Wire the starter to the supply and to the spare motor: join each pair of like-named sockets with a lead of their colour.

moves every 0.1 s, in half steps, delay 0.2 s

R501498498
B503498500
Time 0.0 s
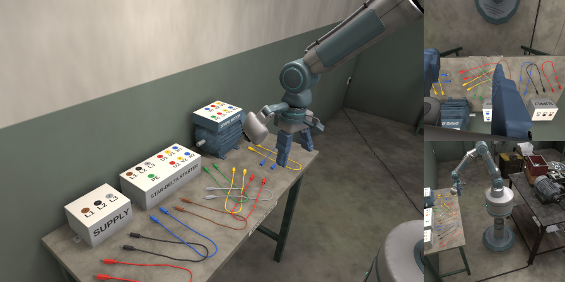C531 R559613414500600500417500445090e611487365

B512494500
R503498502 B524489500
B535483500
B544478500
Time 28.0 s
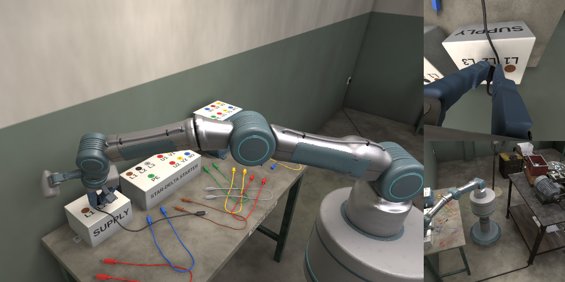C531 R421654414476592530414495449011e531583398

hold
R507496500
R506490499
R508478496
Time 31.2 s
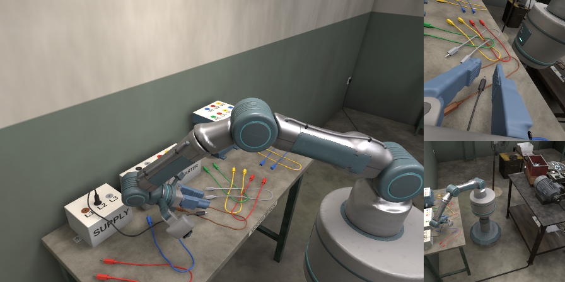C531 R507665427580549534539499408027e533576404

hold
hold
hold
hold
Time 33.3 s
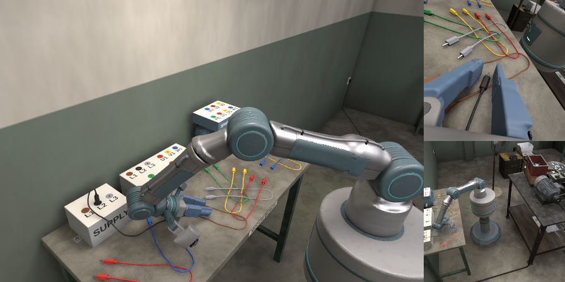C531 R509674429579548538544498410023e531583403

R486498493
R486502493
R487502494
R495502497
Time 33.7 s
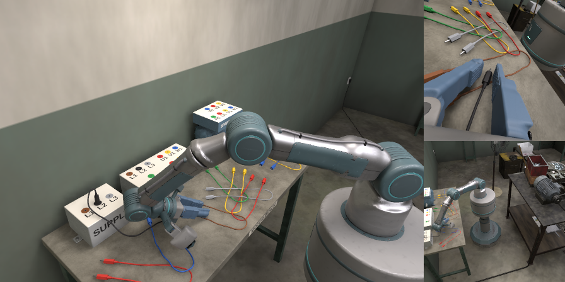C531 R506675428579548538545498410023e530586403

hold
hold
hold
hold
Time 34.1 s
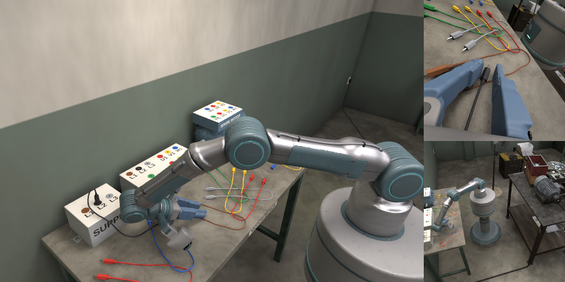C531 R505675427579547538545498410023e530588402

R494500501
R491498503
R493500503
R499502502
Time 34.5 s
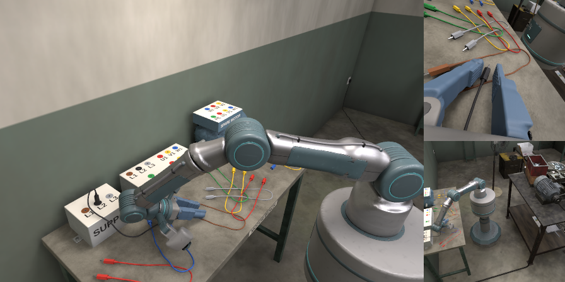C531 R504675427579548538545498411023e530589402

hold
R503502502
hold
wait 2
R497500505
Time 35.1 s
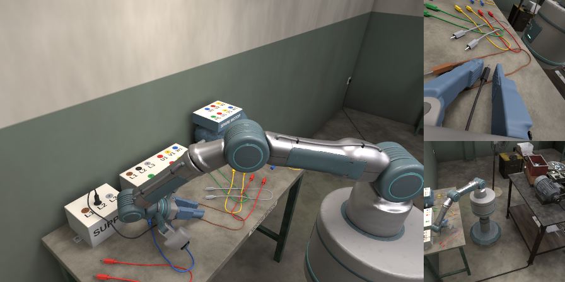C531 R503675427579548538545498410023e529590403

R491498506
R494500505
R500502503
hold
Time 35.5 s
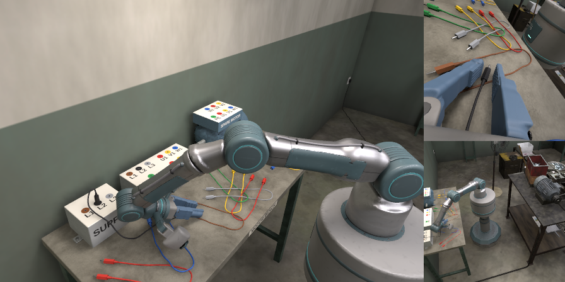C531 R501675428579548538544498410023e529592403

hold
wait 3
R497500505
R491498506
R494500505
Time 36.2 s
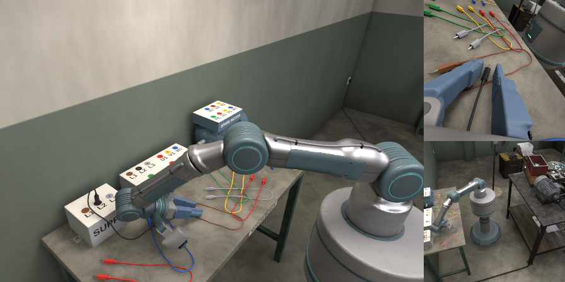C531 R501675428579548538544498410023e529592403

R500502503
hold
hold
hold
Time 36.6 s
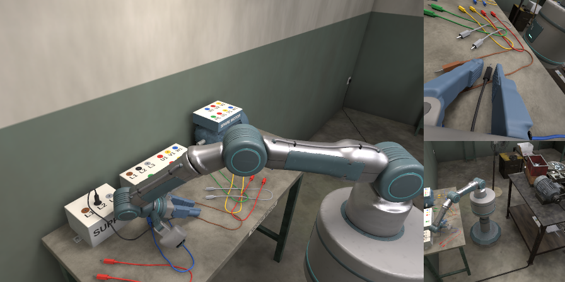C531 R500675429579548538544498410023e529594403

hold
hold
R502502501
R499502502502500501477
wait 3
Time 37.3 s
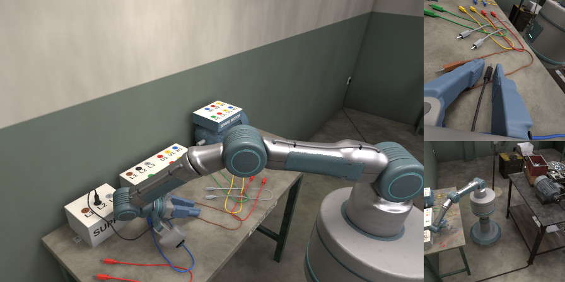C531 R499675429579547538544498410014e529595403

hold
hold
R502496501
R502474501499500504500
R499446502500504510500
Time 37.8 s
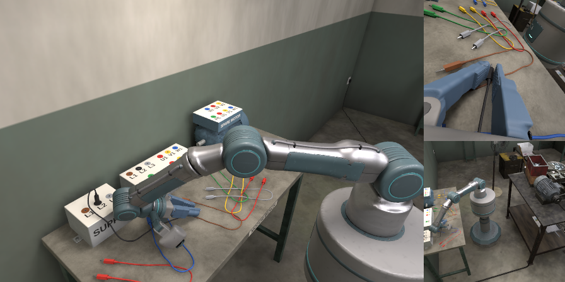C531 R499675429579547538544498410011e529595403

R492422504502516526500
R482416509503526541500
R470424515503530551500
R462438520503530551500
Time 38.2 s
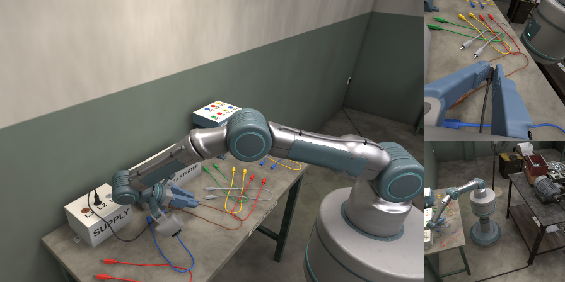C531 R497664430575557533537505407011e531584405

R456450521503530551500
R451458525503530551500
R449464528503528551500
R448470529503528551500
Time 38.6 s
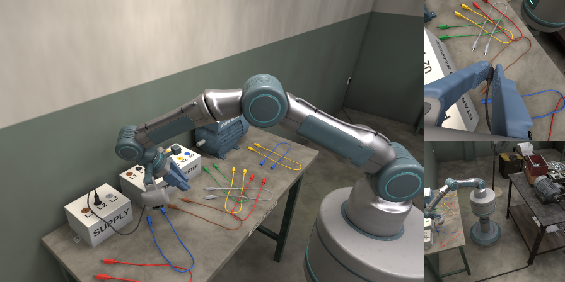C531 R488651434555581521511517402011e539563411

R447474531505530552500
R444476532505530552500
R441480532505528552500
R440482534505528552500
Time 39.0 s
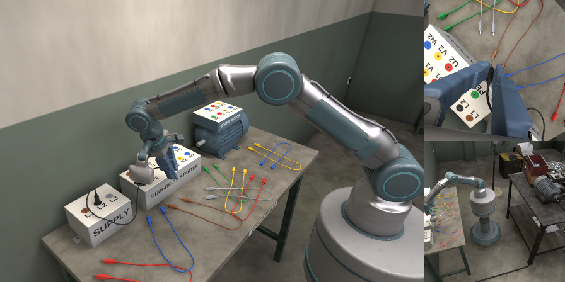C531 R477646441525596515482520404011e547551416

R438484537505528552500
R434486539505528552500
R429490543505528552500
R426496546503528551500
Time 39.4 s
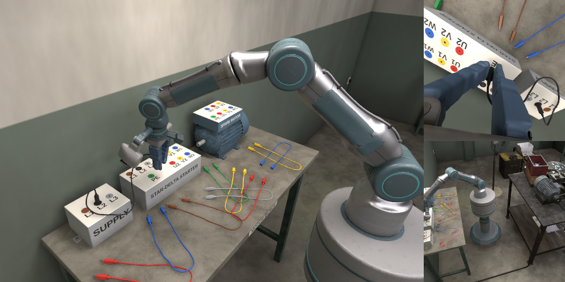C531 R463643449492598517456512411011e553543419

R433504544503522541500
R446514536504514529500
R466518520503508517500
R486518510
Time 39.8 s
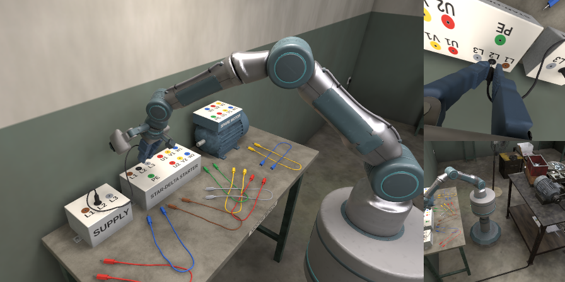C531 R448643459465591523439496421011e554543422

R499510502
hold
hold
R503498500
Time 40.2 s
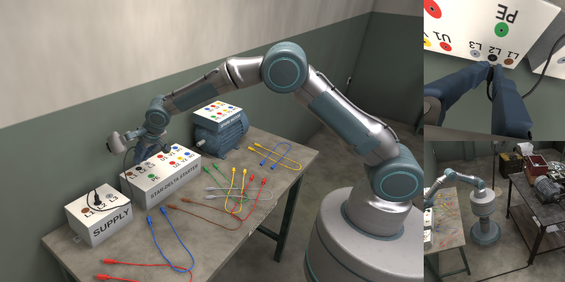C531 R444646461461589525437494423011e552546423

hold
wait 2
R503506500500500497500
R502516501
R500518500500500497500
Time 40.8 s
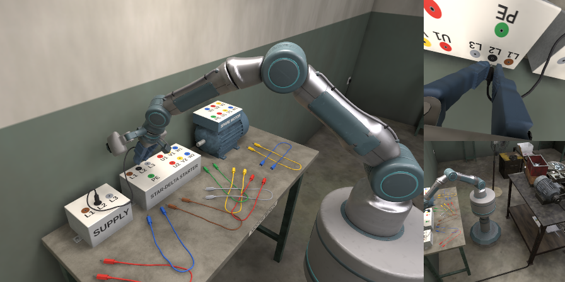C531 R444647461461589525437494423011e552546423

R503512500
R504506498
R503506500
R503508500
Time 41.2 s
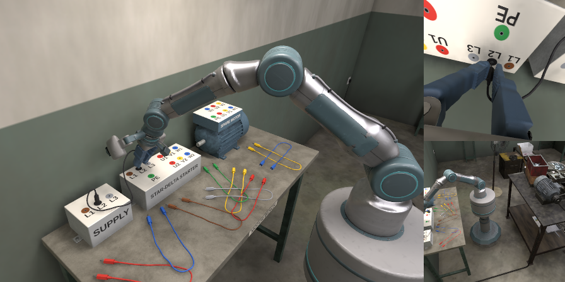C531 R444650461463590525437495423011e550549423

R503510500
R503512500
R503514500
R503514500
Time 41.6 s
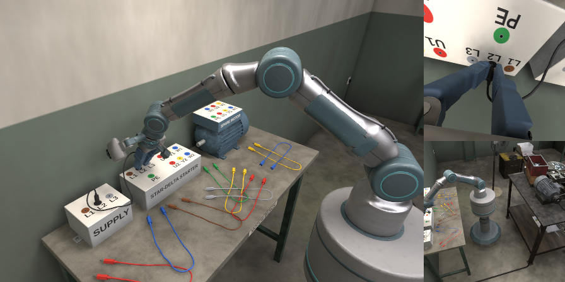C531 R444652461463590525437495423011e549549423

R504510501
hold
hold
hold
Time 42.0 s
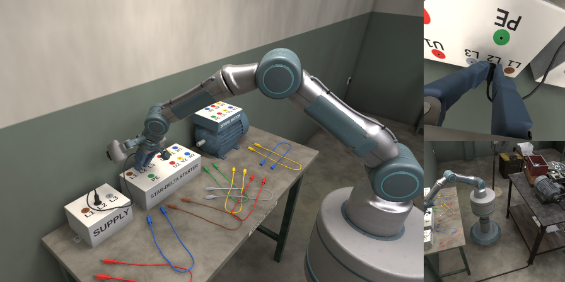C531 R444653461463589525437495422011e549550423

R503504500
R503498500498500499510
R503498500500500500507
R504496501500500500500
R506496499
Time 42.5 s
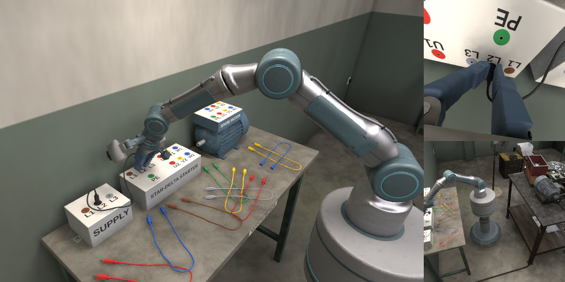C531 R444653461463590525437495422011e549550424

R503494500
R495490504503500500500
R489488509505500496500
R489492509505500496500
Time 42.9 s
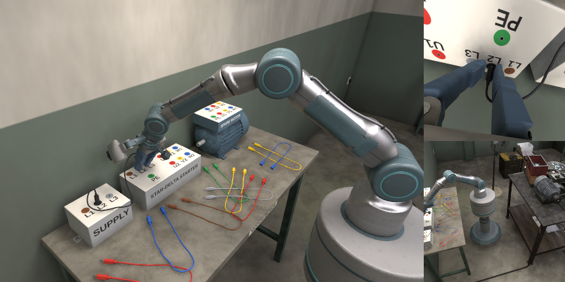C531 R444653461463590525437496422018e549550424

R492496509504500498500
R498496506
hold
hold
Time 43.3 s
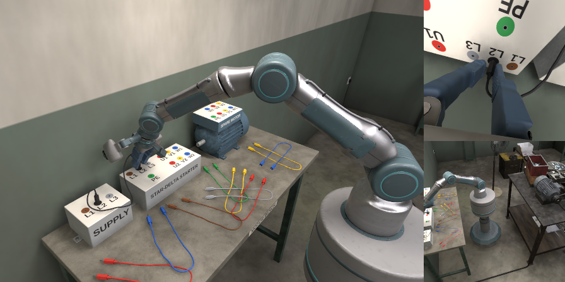C531 R441653463466590528437500422018e547553424

R503496500500500500482
hold
hold
R503496502
hold
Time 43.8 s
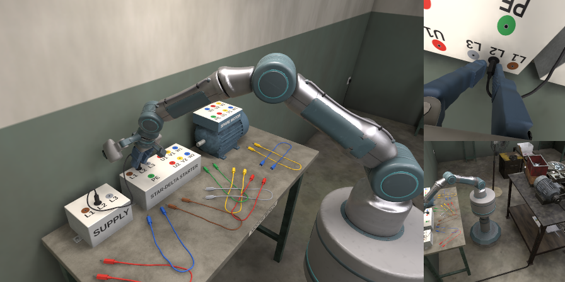C531 R441653463466590528437500422013e547553424

hold
hold
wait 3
R504496501501500506500
R504498501501500508500
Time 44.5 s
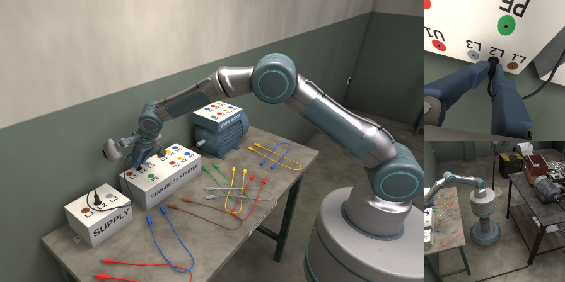C531 R441653463466590527437500422011e547553424

R504502501
R503506500500500503500
R503514500
R504520498500500500500
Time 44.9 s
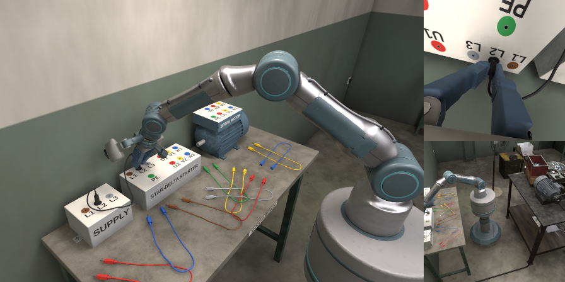C531 R441652463462588528437497422011e548552424

R504528498
R506532499
R506526499
hold
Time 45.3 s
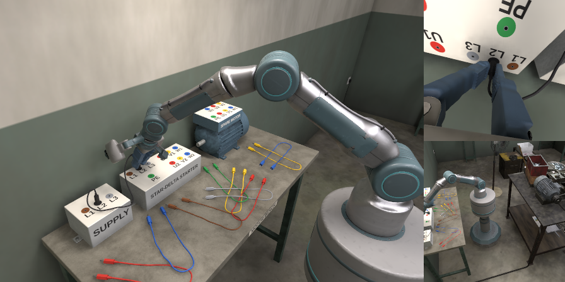C531 R441654463461588528437497422011e547552424

R506516499
R506506499
R504502501
R504498501
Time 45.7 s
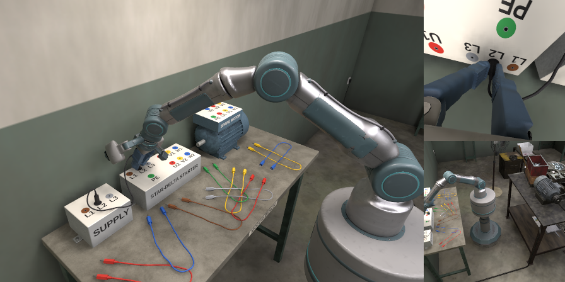C531 R441654463461588528437497422011e547552424

hold
hold
R504498501500500500510
R504498501500500500507
hold
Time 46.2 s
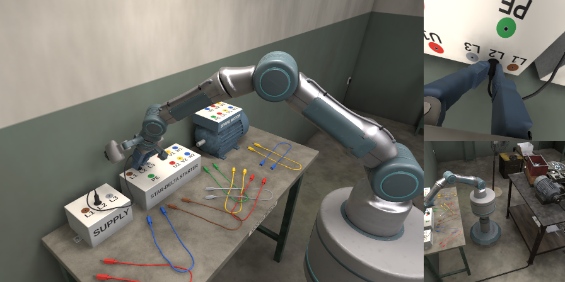C531 R441654463462588528437497422011e547552424

hold
R504494498
R505490496
R506478495
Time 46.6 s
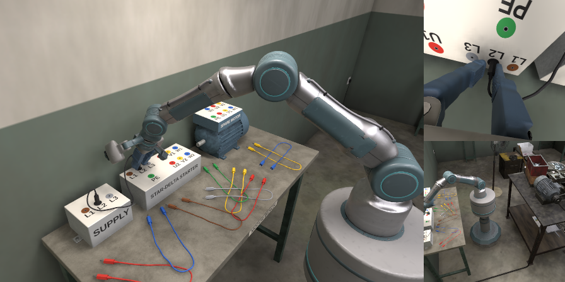C531 R441654463462588528437497422018e548552424

R510464492
R511448491
R515434489
R521434483501498498500
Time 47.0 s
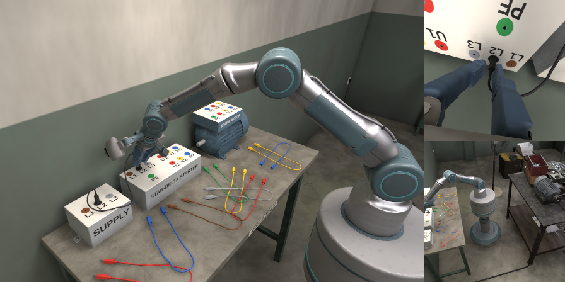C531 R443649462462588528437497422018e549550423

R529446476502496497500
R531464470510488492500
R536480466521472483500
R537492465529462476509
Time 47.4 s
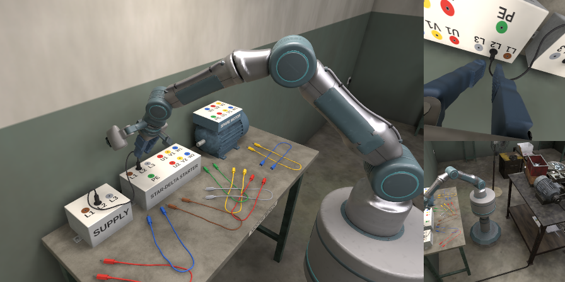C531 R447637458462588528439500421018e555541420

R534498468531460473500
R529500472531460473500
R530504475529460472500
R529504476529460472500
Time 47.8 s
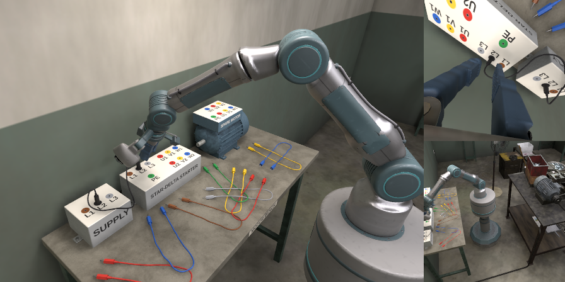C531 R454636451469587537465526410027e558537414

R526504477531462473500
R525506478531462473500
R524508480529462472500
R524508480529462472500
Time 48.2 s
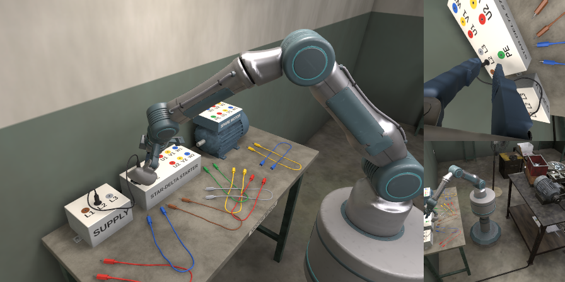C531 R459638446474584548500550413027e558536409

R523510482529462472500
R523512482531462470500
R519512484531462470500
R519514484531464470500
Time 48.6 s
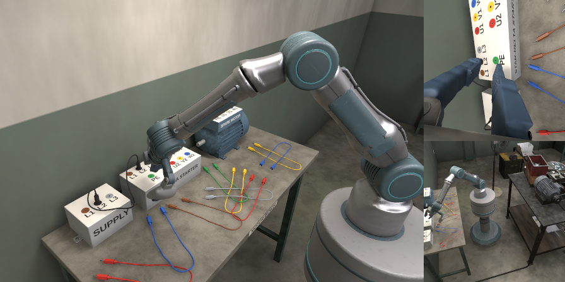C531 R463640442476577559535564431027e557536404

R519514484531464470500
R517516485532464468500
R516518487532464468500
R514520488532466468500
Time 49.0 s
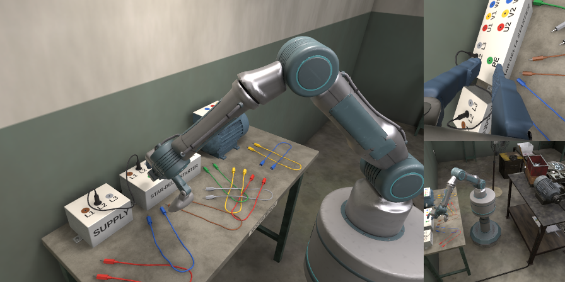C531 R466643439475568569566564461027e556538399

R514522488532466468500
R512522489532466468500
R511524491532466468500
R508528491532466468500
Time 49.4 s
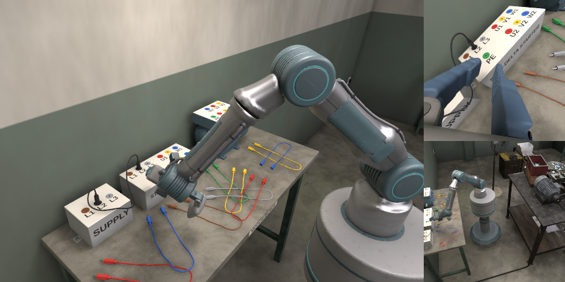C531 R469648436471558576586550495027e553542394

R510530492532466468500
R507534493532466468500
R506538495533466470500
R505542496529472472500
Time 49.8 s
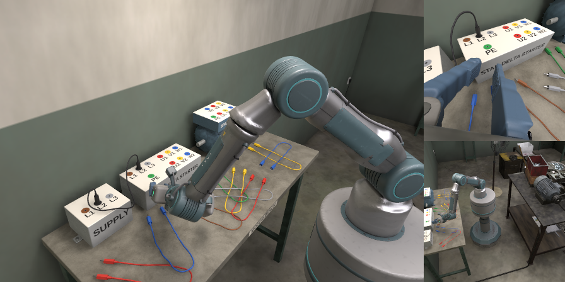C531 R470655435463547580593525528027e549547391

R505542496523478477500
R504538498515486486500
R503528500506494495500
R503516500
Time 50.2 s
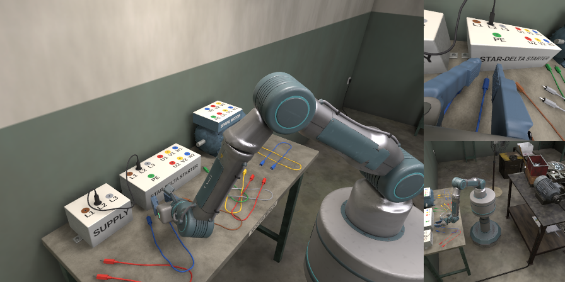C531 R470665434456539581588500548027e544555388

hold
R503498500
hold
hold
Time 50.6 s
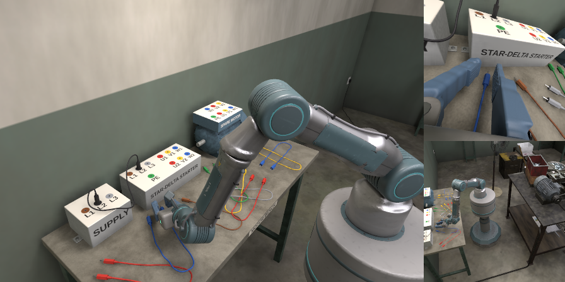C531 R470668434455539581587498549027e542559388

hold
R502512501500500500493
R500526503500498500500
R500528503
R502520501
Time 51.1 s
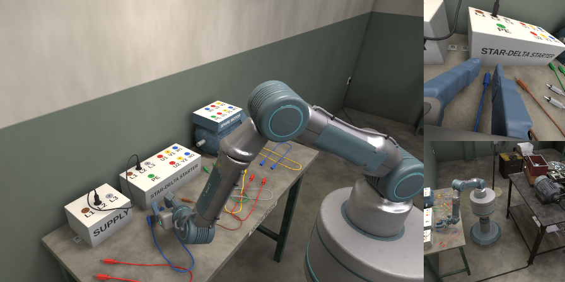C531 R470670434455539581587498549027e541559388

R503512500
R504510498
hold
hold
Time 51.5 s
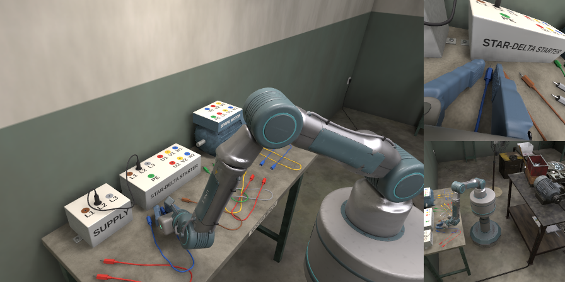C531 R470675434455539580587498550020e539564388

hold
hold
hold
hold
R504500498498500499480
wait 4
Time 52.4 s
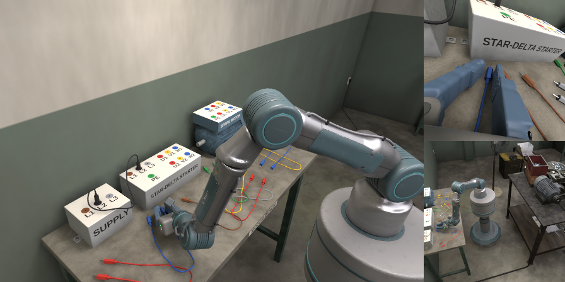C531 R470675434455539580587498550020e539564388

hold
hold
hold
R503498500500500500500
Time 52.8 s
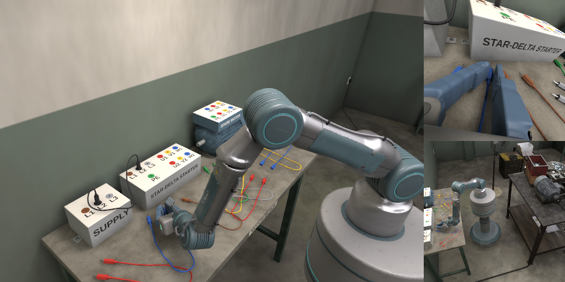C531 R470675434455539580587498550011e539564388

R501474498498502503500
R501442498495506511500
R502418494489518526500
R502410490483528539500
R500412483479534544500
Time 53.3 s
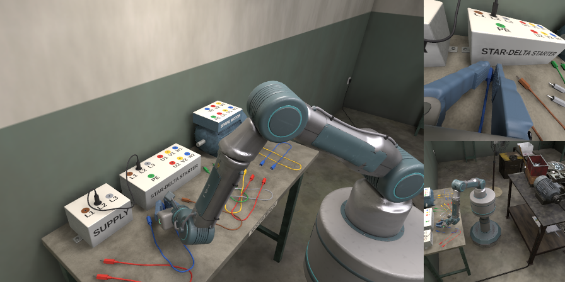C531 R470667434455539581588505547011e541560388

R499420480479534544500
R500428478479534544500
R499432477478534546500
R500436476478534546500
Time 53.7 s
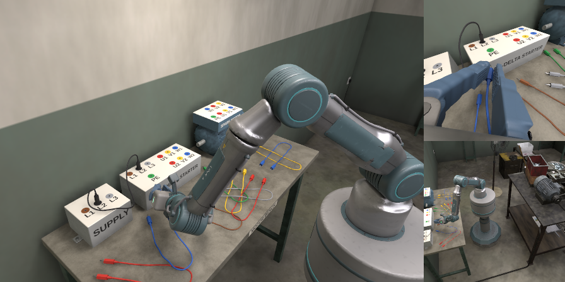C531 R470650430463538585589539521011e548550386

R500440476478534546500
R500442478476534544500
R500444478478534543500
R500444478478534543500
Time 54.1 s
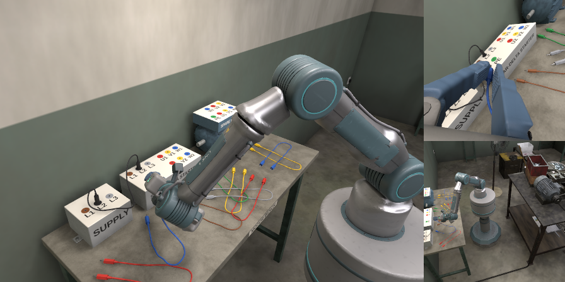C531 R469637425472541587572569491011e552544384

R500446478476534542500
R501446481474536541500
R500446483474536541500
R501448484474536541500
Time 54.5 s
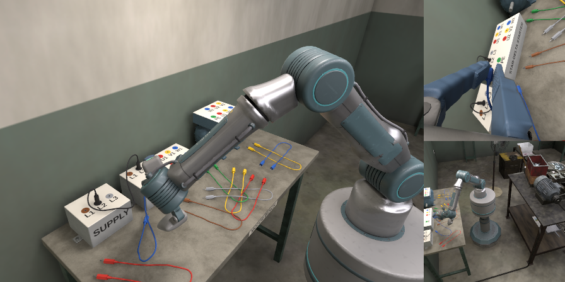C531 R469626420480549585541583462011e556540384

R501446484475538539500
R501446484474538538500
R501446484474538538500
R501444484474540538500
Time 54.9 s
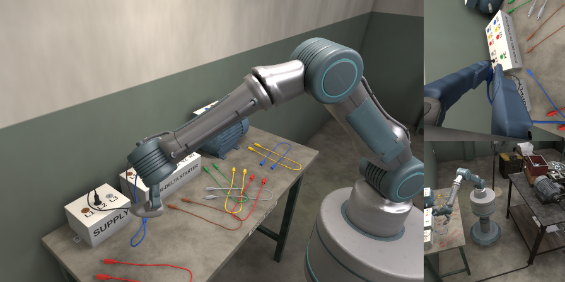C531 R468615417487559579502580440011e560536385

R502444487473540535500
R501442488472540534500
R501440488472540534500
R501438488472540534500
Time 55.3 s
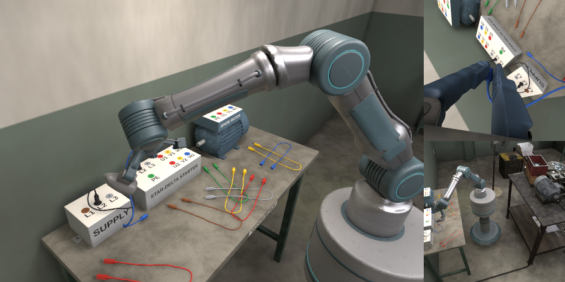C531 R468604414491571569463562431011e563532387

R502436490472540534500
R501432491470542533500
R501426491468542532500
R501422491468540529500
